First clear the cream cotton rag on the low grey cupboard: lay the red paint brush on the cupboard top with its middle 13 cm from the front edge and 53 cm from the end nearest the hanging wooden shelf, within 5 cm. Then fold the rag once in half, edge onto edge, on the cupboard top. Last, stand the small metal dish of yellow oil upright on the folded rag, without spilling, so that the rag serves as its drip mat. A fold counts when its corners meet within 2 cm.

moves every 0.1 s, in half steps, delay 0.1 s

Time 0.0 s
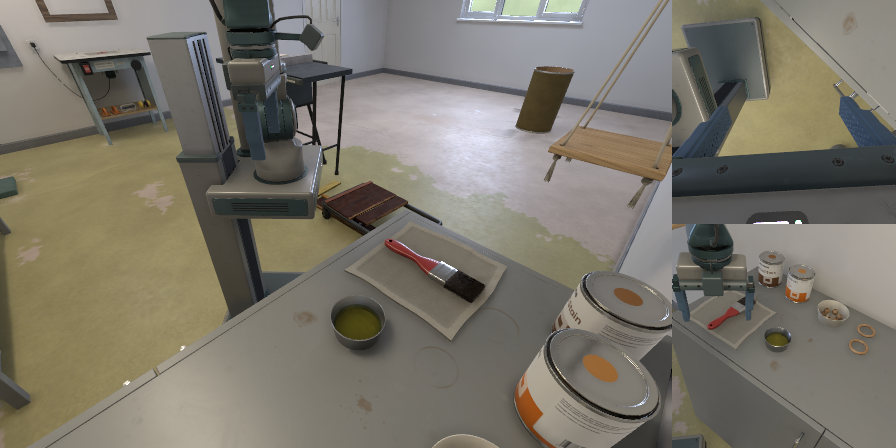C536 R469549374500600500496500400110e455470459

hold
R517506501500506500500
R544514504500516500500
R576524508500526500500
R603530511500536500500
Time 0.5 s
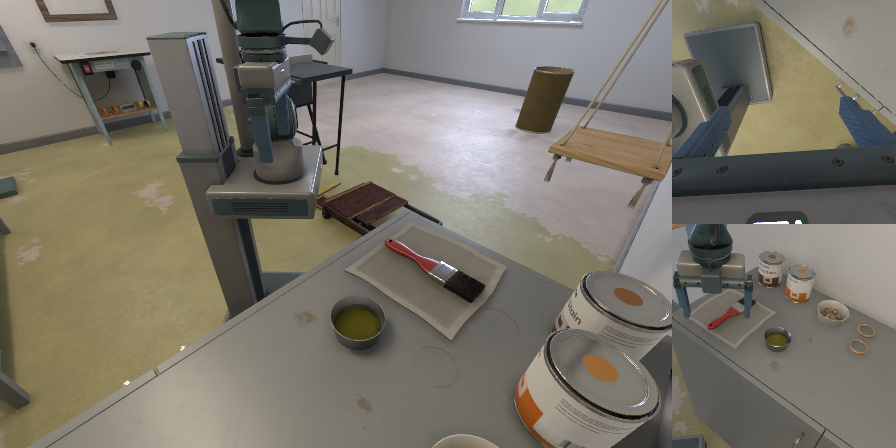C536 R474551374500600500489500401110e456470458

R615536513500542500500
R620538512500544500500
R620538512500542500500
R620536512500542500500
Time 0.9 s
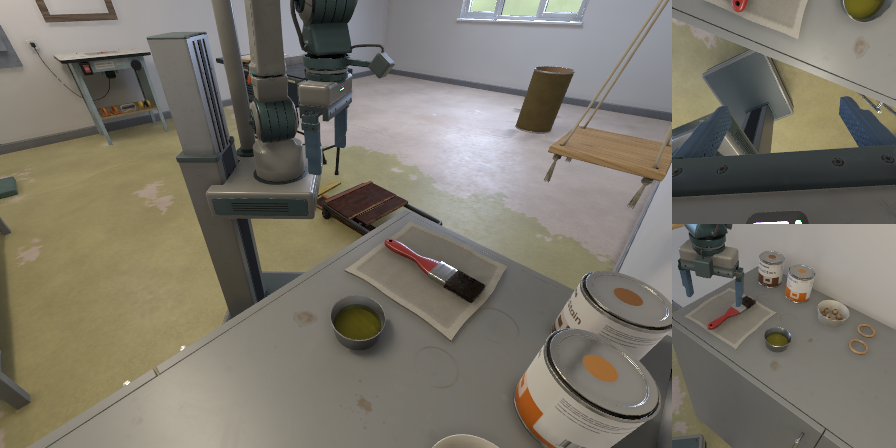C536 R498558377499600500461500408110e460471453

R620536512500544497500
R620536512500544497500
R606532511499538498500
R587526508500532500500
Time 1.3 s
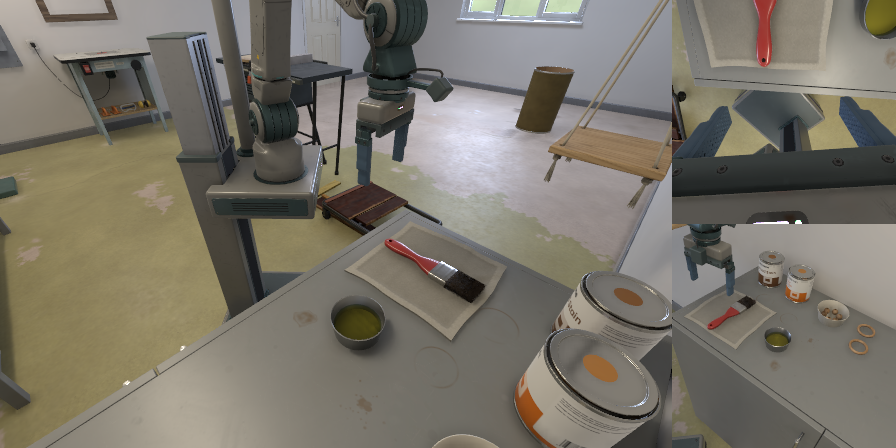C536 R522566379500600500436500423110e468473443

R556516506500522500500
R524508503
hold
hold
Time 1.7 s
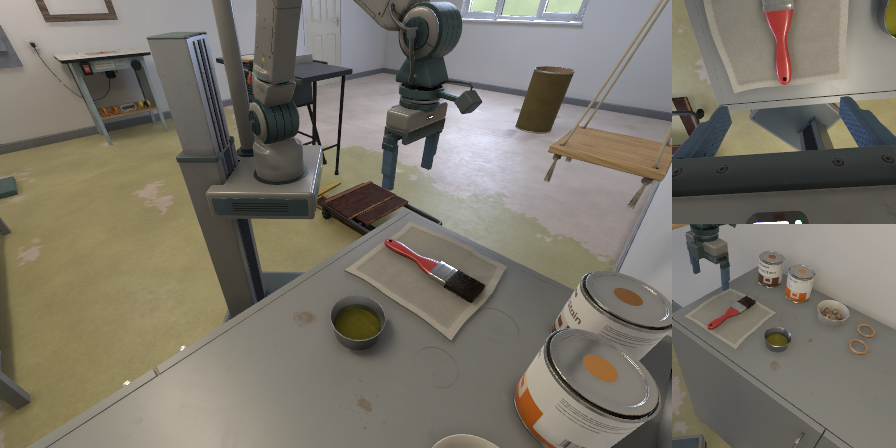C536 R532569380499600500427499432110e475476438

hold
hold
R505526493500500500460
R512556487500500500460
R521590479500500500460
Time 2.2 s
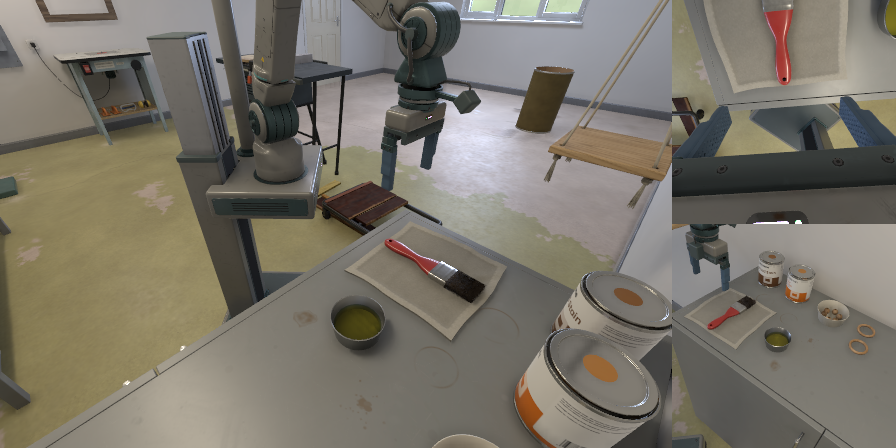C536 R532570380500600500427500432099e475476437

R524606473500500500486e540534436
R524616473
R524616473
R520612480
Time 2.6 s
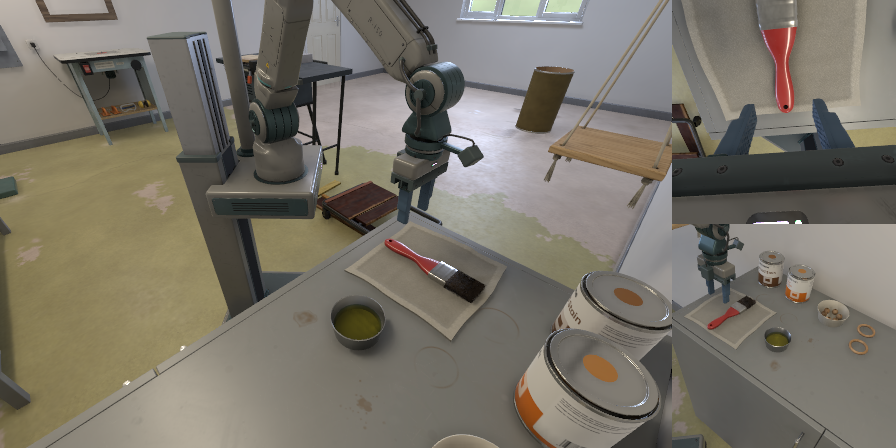C536 R536591375499600500427500432056e484483425

R512600489
R503576495
R502548499
R500522500
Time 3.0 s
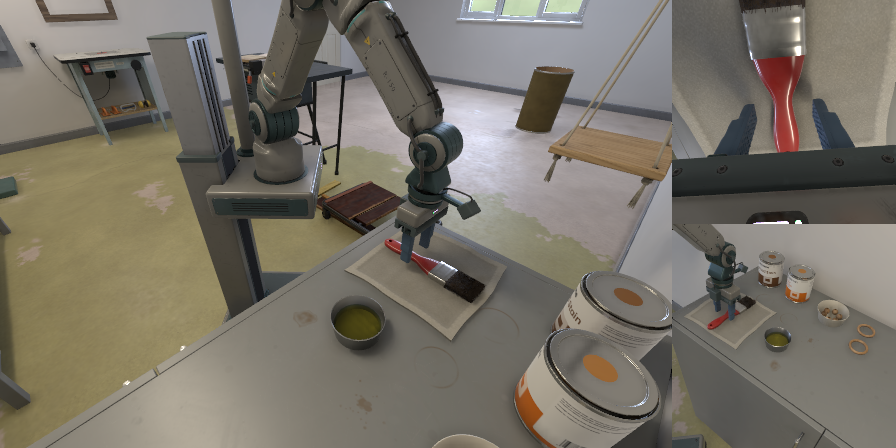C536 R539611372499600500427500432056e492492416

hold
hold
R500500500
R500500500500500500460
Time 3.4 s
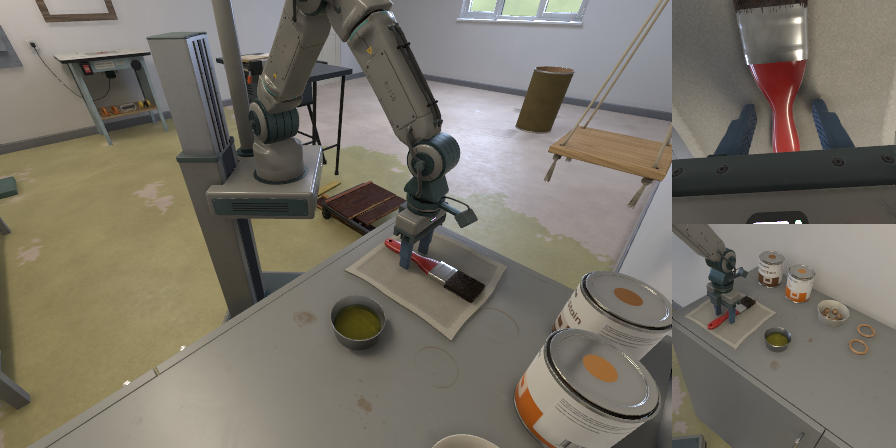C536 R539614372500600500427500432056e493493414

R500500500500500500460
R500498500500500500490
R500500500500500500490
R500500500500500500490
